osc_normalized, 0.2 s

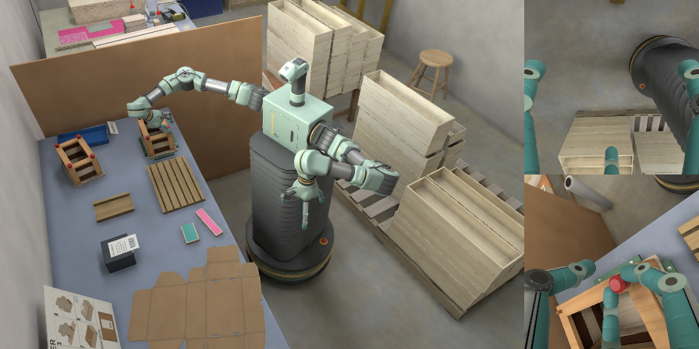R 357 -571 167, -61 -3 -79, 79 4 -61, 28, tips 0 -28 147, 15 11 146, -17 9 148. L 382 353 320, 0 0 -100, 24 -97 0, 142, tips 0 82 147, 71 -41 147, -71 -41 147. Base. Camera 1144 899 1444, -49 -49 -72, -71 71 0

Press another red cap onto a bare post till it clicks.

[0.001, 0.001, -0.006, 0.005, -0.004, 0.000, 0.82, 0.000, 0.000, 0.000, 0.000, 0.000, 0.000, 0.000, 0.000, 0.000, 0.000, 0.000, 0.000, 0.000, 0.000, 0.000, -1.00, 0.000, 0.000, 0.000, 0.000, 0.000, 0.000, 0.000, 0.000, 0.000, 0.000, 0.000, 0.000]
